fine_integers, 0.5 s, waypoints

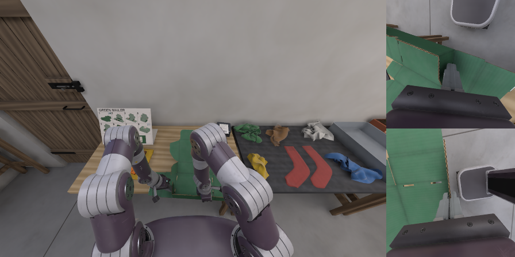R 285 -89 62, 0 -21 -98, -100 -1 0, 6. L 337 133 51, 6 -42 -90, 5 91 -42, 0. Base. Camera 25 1 843, 73 -1 -69, -1 -100 0
28512,-8910,6232,21205,-20970,2226,607,33740,13341,5143,590,29977,-6613,0,0,0,0

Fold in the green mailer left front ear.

28431,-9006,6176,21300,-20847,2190,34,31220,7539,5242,580,29900,-6665,0,-9,-1,-1
